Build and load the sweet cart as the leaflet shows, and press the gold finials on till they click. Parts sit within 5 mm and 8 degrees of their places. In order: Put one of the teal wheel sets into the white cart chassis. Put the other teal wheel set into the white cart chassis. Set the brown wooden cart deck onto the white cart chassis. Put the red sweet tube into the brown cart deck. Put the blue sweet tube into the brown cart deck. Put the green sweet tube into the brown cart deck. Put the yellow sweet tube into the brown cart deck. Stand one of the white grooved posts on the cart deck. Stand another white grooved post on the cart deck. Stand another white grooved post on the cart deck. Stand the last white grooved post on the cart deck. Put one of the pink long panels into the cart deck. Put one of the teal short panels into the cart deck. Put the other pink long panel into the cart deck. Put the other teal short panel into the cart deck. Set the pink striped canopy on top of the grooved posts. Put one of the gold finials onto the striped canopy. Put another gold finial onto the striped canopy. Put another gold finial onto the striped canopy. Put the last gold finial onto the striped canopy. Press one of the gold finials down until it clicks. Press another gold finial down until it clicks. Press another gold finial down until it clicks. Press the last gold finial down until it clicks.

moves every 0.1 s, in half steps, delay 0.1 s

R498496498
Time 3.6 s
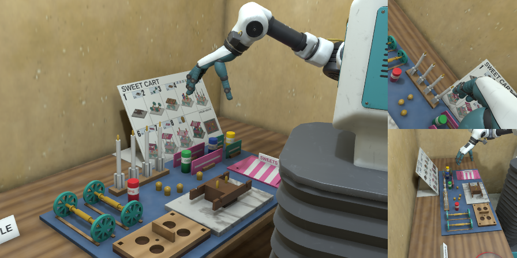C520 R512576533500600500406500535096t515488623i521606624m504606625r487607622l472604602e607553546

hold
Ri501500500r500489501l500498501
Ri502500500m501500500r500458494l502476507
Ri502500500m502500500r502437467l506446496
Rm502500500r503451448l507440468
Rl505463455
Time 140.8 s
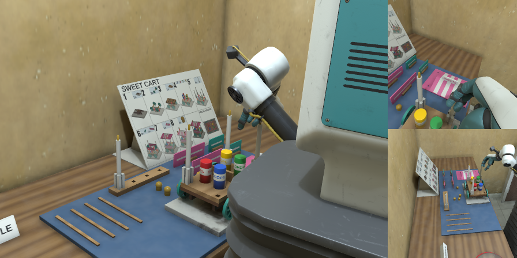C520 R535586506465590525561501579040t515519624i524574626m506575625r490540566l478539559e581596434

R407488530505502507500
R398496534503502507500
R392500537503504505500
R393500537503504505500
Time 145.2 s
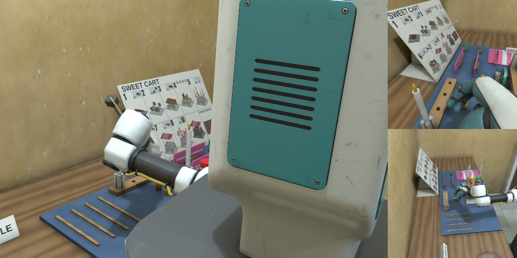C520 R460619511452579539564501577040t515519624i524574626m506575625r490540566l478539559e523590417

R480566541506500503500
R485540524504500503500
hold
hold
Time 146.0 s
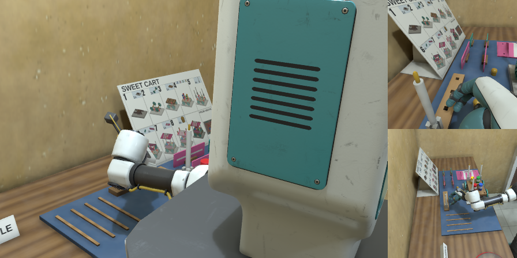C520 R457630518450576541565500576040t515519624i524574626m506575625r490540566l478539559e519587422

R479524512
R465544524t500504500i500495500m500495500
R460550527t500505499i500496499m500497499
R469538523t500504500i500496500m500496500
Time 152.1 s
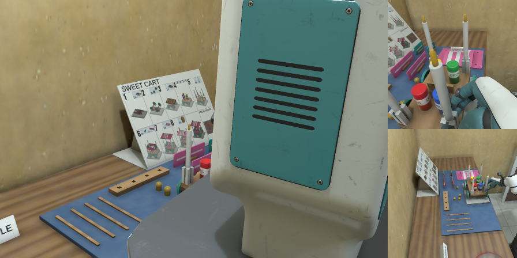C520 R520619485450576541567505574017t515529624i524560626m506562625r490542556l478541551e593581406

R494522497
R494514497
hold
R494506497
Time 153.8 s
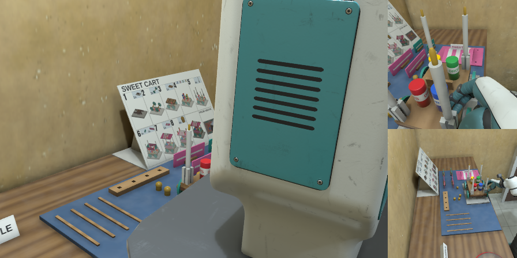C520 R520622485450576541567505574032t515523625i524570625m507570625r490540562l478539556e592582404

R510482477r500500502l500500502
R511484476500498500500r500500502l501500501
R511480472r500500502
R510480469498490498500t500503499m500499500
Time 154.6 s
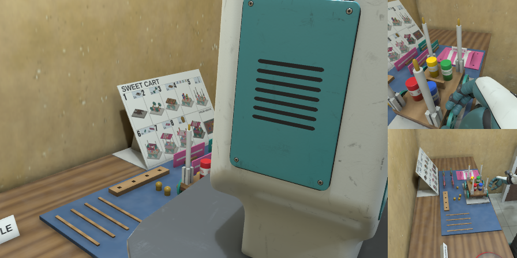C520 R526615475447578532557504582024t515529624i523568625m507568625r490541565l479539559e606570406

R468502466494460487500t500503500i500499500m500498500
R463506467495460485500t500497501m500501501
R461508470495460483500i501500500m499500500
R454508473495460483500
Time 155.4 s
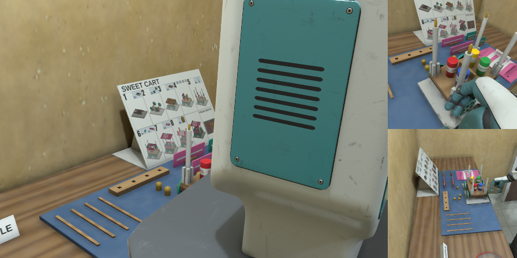C520 R518613466456590498507505600024t515528625i524567625m506566625r490540566l478539560e611554427

R421500496505474485500
R409496506505472485500
R401490518505470485500
R397482532505468483500
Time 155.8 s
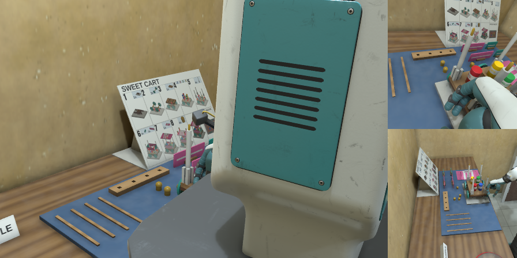C520 R506612466466594492488504599024t515528625i524567625m507566625r490540566l478539560e596577414

R400470547507464483500
R414464559509462483500
R432466569511464486500
R447476576510468488500
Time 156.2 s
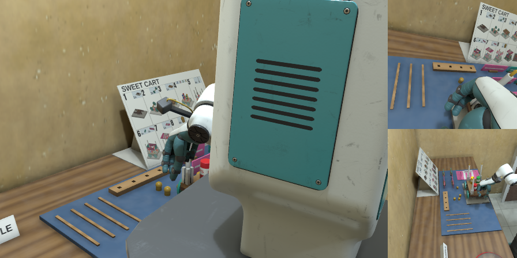C520 R489607474479597488465504594024t515528625i524567625m507566625r490540566l478539560e572588421

R457488580508472489500
R467502581505478493500
R476512585505484495500
R489522592507490495500
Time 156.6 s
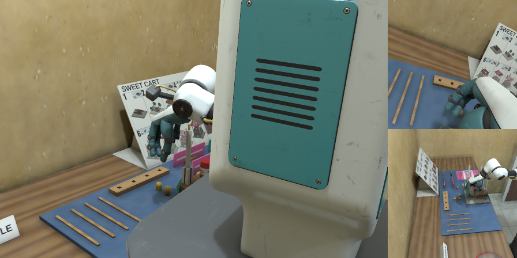C520 R482604490488599489447503585024t515528625i524567625m507566625r490540566l478539560e564583437

R502526598507494497500
R518526603507498497500
R531526605504502499500
R544530606504508501500
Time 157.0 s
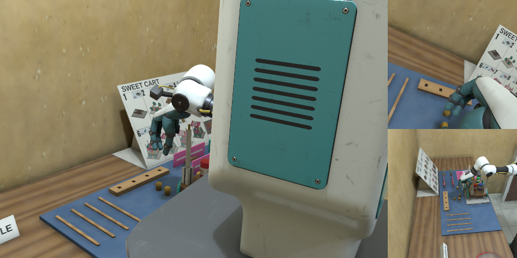C520 R483608509491599492443502582024t515528625i524567625m507566625r490540566l478539560e562577446

R549530600504512503500
R546528584502512502500
R535522561500510502500
R517514532
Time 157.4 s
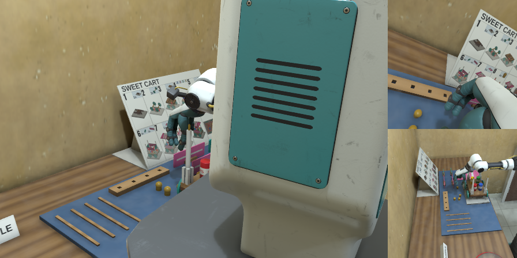C520 R493613529490599493448500586024t515528625i524567625m507566625r490540566l478539560e564570453

R502506509
hold
hold
hold
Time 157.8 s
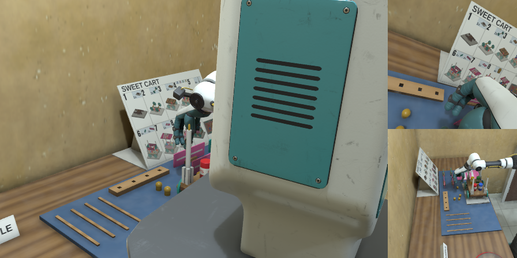C520 R495614534489599494450500587024t515528625i524567625m507566625r490540566l478539560e565569454

hold
R492504497
R493504495
hold
hold
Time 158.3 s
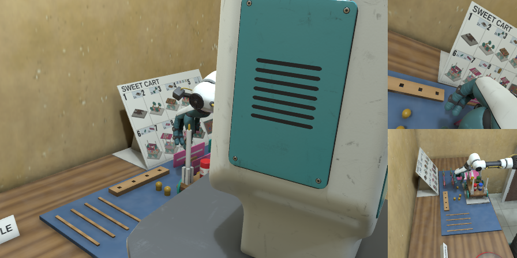C520 R495614534489599494450500587024t515528625i524567625m507566625r490540566l478539560e564569454

R494502497
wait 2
B499499501
B498496502
B497492504
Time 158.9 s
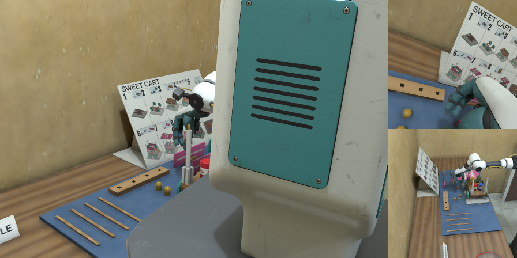C520 R495614533489599494450500587024t515528625i524567625m507566625r490540566l478539560e564569454

B496488506
B494485508
B493481510
B492478512
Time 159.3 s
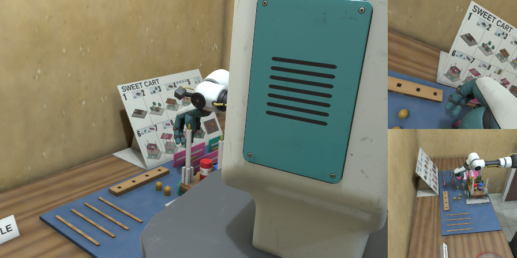C520 R496615536489599494449500586024t515528625i524567625m507566625r490540566l478539560e566569457

B491476514
B489473515
B488470516
B488468517
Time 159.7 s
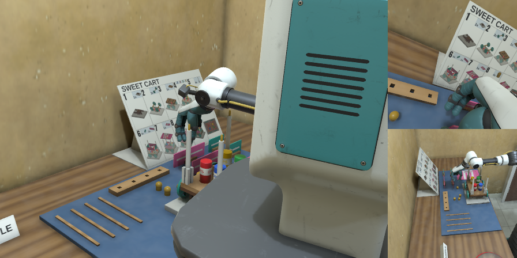C520 R497614542490599493445500584024t515528625i524567625m507566625r490540566l478539560e571569466

B487465519
B486463520
B486462521
B486461521
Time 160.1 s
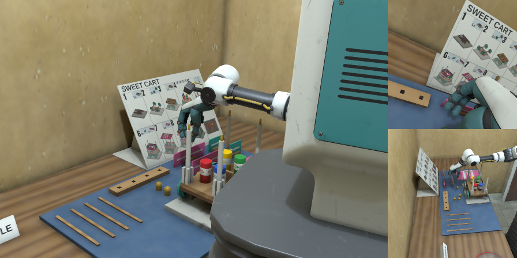C520 R499614550490599493441500580024t515528625i524567625m507566625r490540566l478539560e576569478

B485461521
B485460522
B485460522
B485461521
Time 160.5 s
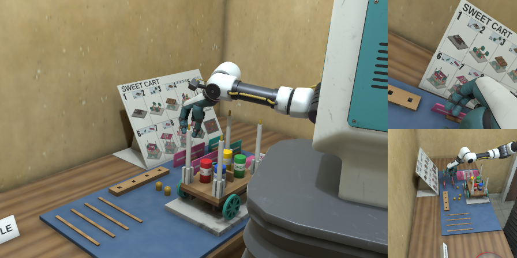C520 R500614559490599492436500577024t515528625i524567625m507566625r490540566l478539560e582569492

B485461521
B486462521
R504502503500500500500 B487465520
R512504512 B487466519
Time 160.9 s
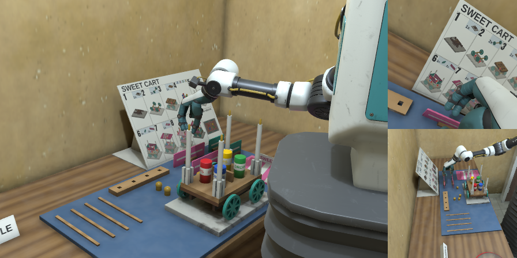C520 R499614567492599492431500572024t515528625i524567625m507566625r490540566l478539560e587568507

B487466518
B488469516
B489471515
B490475514
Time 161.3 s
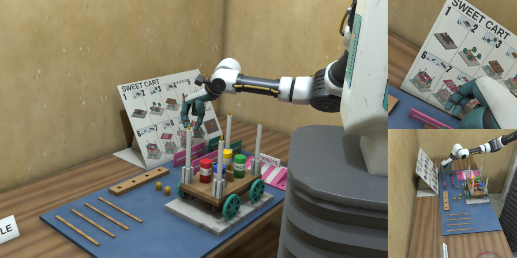C520 R501616577491599491427500569024t515528625i524567625m507566625r490540566l478539560e592567520

B492478512
B493481511
B494484509
B495487507
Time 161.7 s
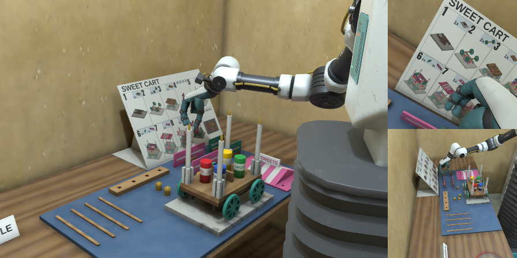C520 R500615581492599491425500566024t515528625i524567625m507566625r490540566l478539560e593567529

B496491505
B498495503
hold
hold
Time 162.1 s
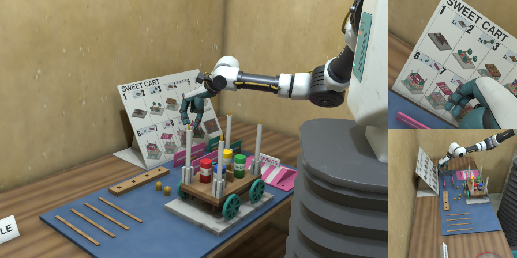C520 R500615583492599491424500565024t515528625i524567625m507566625r490540566l478539560e594568533

hold
hold
hold
R498526498
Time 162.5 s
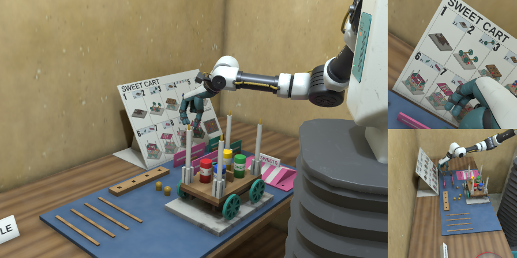C520 R500615583492599491424500565024t515528625i524567625m507566625r490540566l478539560e594567533

R495554495
R494576491500498500500
R493566493
R497544493
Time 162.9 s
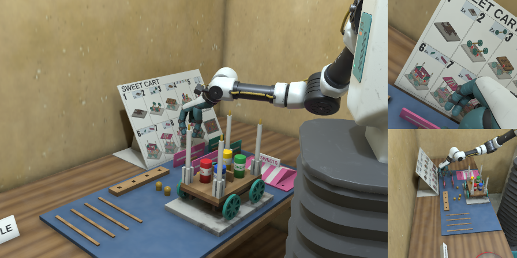C520 R499626582492599490424500565024t515528625i524567625m507566625r490540566l478539560e590572528

R498516498502500500500
hold
hold
R501496496
R501508496
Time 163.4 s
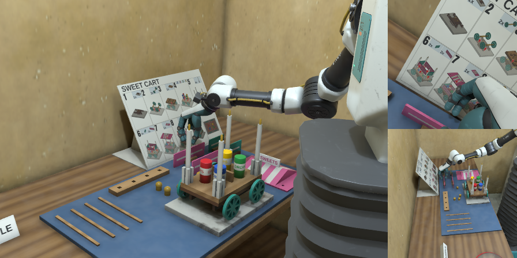C520 R499630582492599491424500565024t515528625i524567625m507566625r490540566l478539560e588574526

R502532498
R504546501t500504500i500495500m500495500
R502542500
R500526498i499499500m500499500
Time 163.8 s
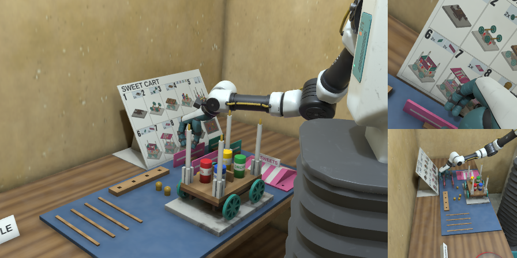C520 R499636582492599491424500565022t515529625i524566625m507565625r490540566l478539560e586576524

Rt500509498i499497499m500497499r500500499l500500499
R501500496t500501500i500499500m500499500r500499500l501500500
hold
Rt500502501i500496501m500496501r500500501
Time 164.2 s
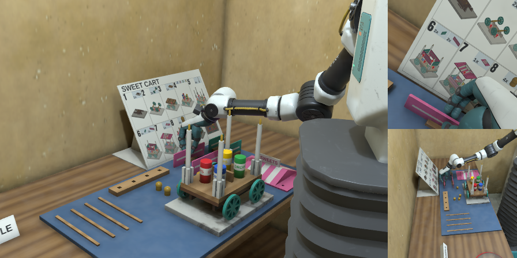C520 R499640583492599491424500565011t515536624i523561625m507561625r490540565l479539559e584577522

Ri500495500m500495500
Rt500505500i500494500m500494500
Rt499506500i500493500m500494500
Rt499505500i500494500m500495500
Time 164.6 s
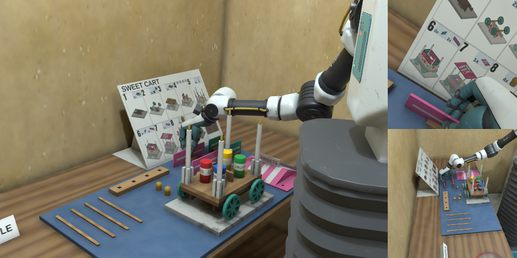C520 R499640582492599491424500565004t516537625i524557626m507556625r490540566l479539560e584577522

Rt500504499i499498499m499498499
Rt501511495i499496497m499496497r500500498l500500498
Rt502517493i498494497m499494496r500500497
Rt502518493i498492497m500492496r500500497l500500497
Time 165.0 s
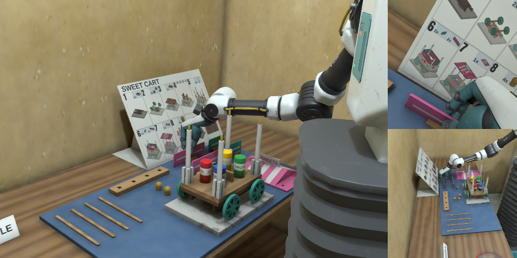C520 R499640582492599491424500565000t515539625i524554626m506554626r490540566l479539559e584577522

Ri498491497r500500497
Rr500500497l501500497
Rr500500497
Rr500500497l501501498
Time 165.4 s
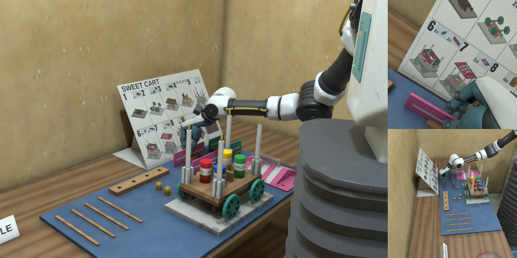C520 R499640582492599491424500565000t515540624i524554626m507554625r490540562l479539556e584577522

Rr500500497l500500498
hold
R502494498r500501498l500500498
R504492499
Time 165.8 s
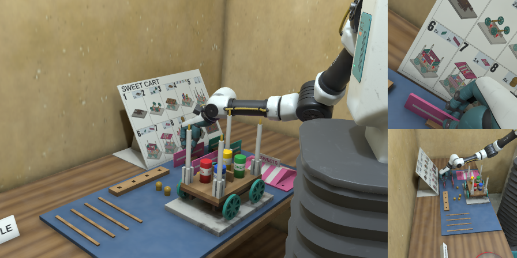C520 R499640582492599491424500565000t515540624i524554626m507554625r491540558l479539553e584577522

R506490501
Rr499501499l500501499
hold
hold
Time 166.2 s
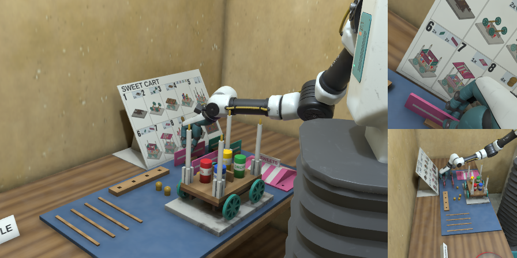C520 R500639583492599491424500565000t515540624i524554626m507554625r490541557l479540551e585576523

R501482496r500502499l500501500
R501466496
R501446496498500498500
R500434488497500495500
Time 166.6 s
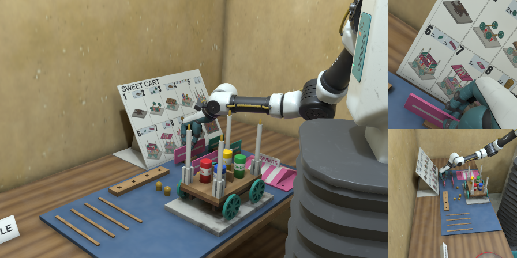C520 R500636583492599491424500565000t515540624i524554626m507554625r490543556l478542551e587576524

R501426464495500493500
R504426436492500490500
R506430412490500488500
R509440398488500488500
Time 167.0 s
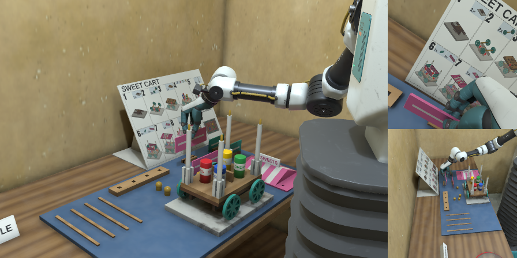C520 R500622575497599487424506565000t515540624i524554626m507554625r490543556l478542551e592573528

R509450394488500488500
R510452392488500488500
R512456390488500488500t503517494m498491496
R514462391490500488500
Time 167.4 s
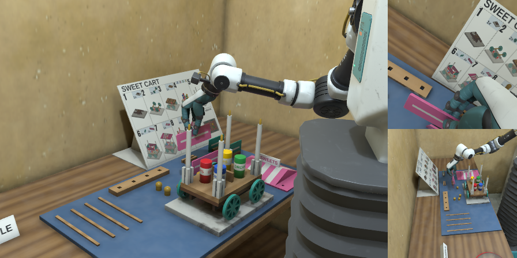C520 R503612554505598480425517564000t515540624i524554626m507554625r490543556l478542551e596573527

R515466387490500488500
R512470388490498488500
R511476398492498490500
R509482416493500493500
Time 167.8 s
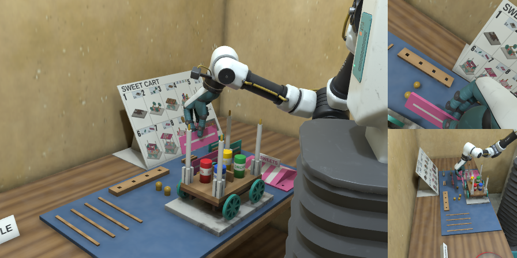C520 R506606533512596475426526563000t515540625i524554626m506554625r490543556l478542551e594580519

R503490448
R500494478
hold
hold
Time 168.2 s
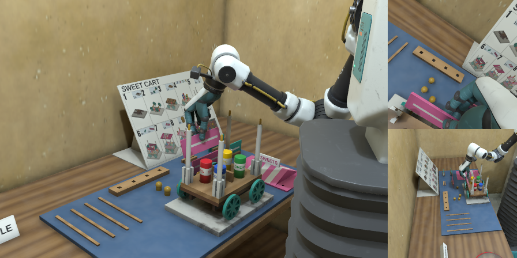C520 R507605524514595473427529562000t515540625i524554626m506554625r490543556l478542551e590586510

R500498498
hold
hold
R499500494
hold
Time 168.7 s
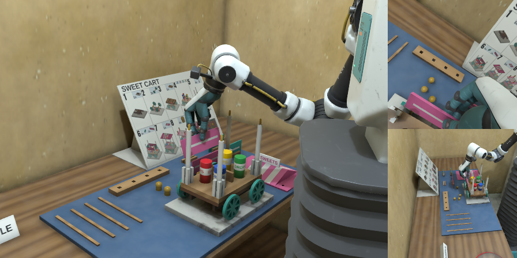C520 R507605524514595472427529562000t515540625i524554626m506554625r490543556l478542551e590586510

hold
hold
R511500486502498500500
R521504473504496501500
R522506471
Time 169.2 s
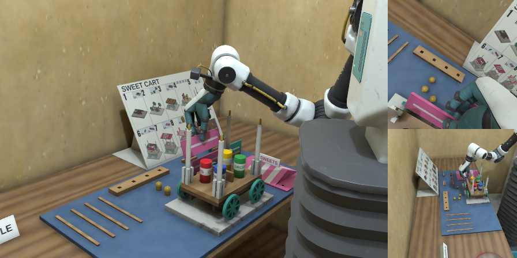C520 R507605523514595473427529562000t515540625i524554626m506554625r490543556l478542551e591586509

R514504480502498500500
R506504491
R503506496
R500506498
